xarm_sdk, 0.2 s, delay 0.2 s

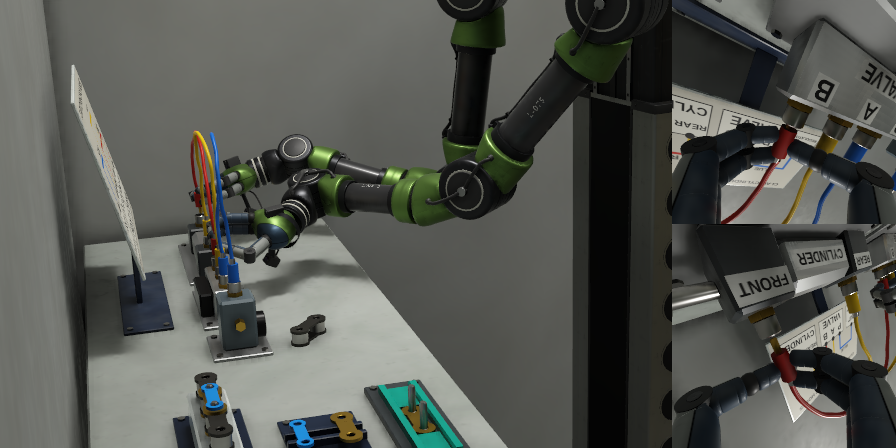R 579 -440 113, 88 46 -9, -42 86 30, 7, tips 0 -11 127, 12 13 131, -12 13 131. L 620 -161 100, 99 10 -8, -12 95 -30, 7, tips 0 11 126, 12 -13 131, -12 -13 131. Base. Camera 1044 1613 648, -33 -90 -28, -93 36 -6
right.set_servo_cartesian([579.0, -440.1, 112.7, 106.6, 72.0, 133.4])
right.set_gripper_position(50)
right.move_thumb(0.0, -11.5, 127.0)
right.move_index(11.5, 13.0, 130.9)
right.move_middle(-11.5, 13.1, 131.0)
left.set_servo_cartesian([620.5, -161.4, 99.6, -105.3, 72.1, -98.8])
left.set_gripper_position(48)
left.move_thumb(0.0, 11.3, 126.5)
left.move_index(11.5, -12.6, 130.5)
left.move_middle(-11.5, -13.4, 130.6)
base.move(0.0, 0.0, 0.0)

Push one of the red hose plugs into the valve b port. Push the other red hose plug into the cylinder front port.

right.set_servo_cartesian([579.0, -440.4, 108.9, 106.7, 72.0, 133.4])
right.set_gripper_position(0)
right.move_thumb(0.0, -2.7, 122.3)
right.move_index(11.5, 3.0, 125.8)
right.move_middle(-11.5, 3.1, 125.7)
left.set_servo_cartesian([620.7, -161.5, 98.6, -105.1, 72.1, -98.6])
left.set_gripper_position(0)
left.move_thumb(0.0, -2.0, 117.6)
left.move_index(11.5, 1.3, 122.5)
left.move_middle(-11.5, 0.7, 122.5)
base.move(-0.2, -0.1, 0.0)
